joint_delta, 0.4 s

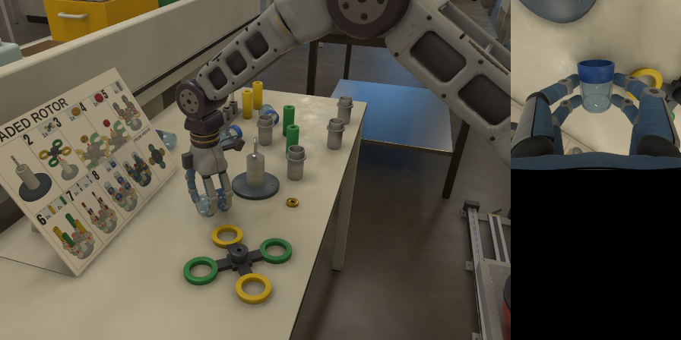R joints 14 50 80 0 50 -156, 933 -165 41, 0 0 -100, -78 62 0, 44, tips 18 -29 146, 18 31 146, -18 31 146, -18 -29 146. Torso joints 385. Base. Camera 595 547 601, 26 -81 -52, -95 -31 0

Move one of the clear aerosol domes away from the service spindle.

R499508502494487505485t500516495i500474492m500475492r500524492
